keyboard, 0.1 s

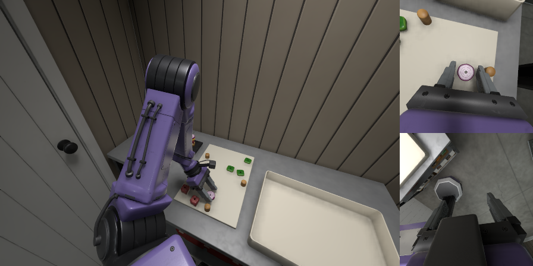R 497 264 -230, 0 100 0, 58 0 -82, 94. L 46 582 368, 53 81 -25, -42 0 -91, 49. Base. Head 55 36. Camera 620, 0 59 81, 100 0 0

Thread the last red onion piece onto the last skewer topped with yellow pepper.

L> f1 x3
